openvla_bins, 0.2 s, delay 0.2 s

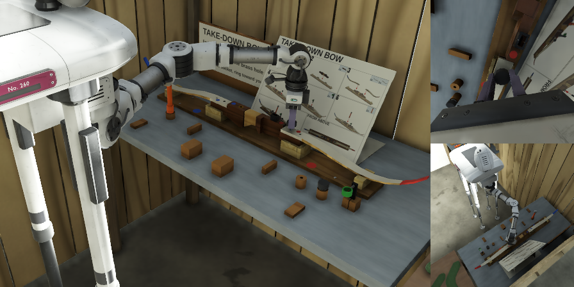R 248 -70 1575, -1 85 53, 19 -51 84, 30. Base. Camera 1682, 1 -85 -53

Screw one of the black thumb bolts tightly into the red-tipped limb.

128 129 128 128 162 149 0 128 128 128
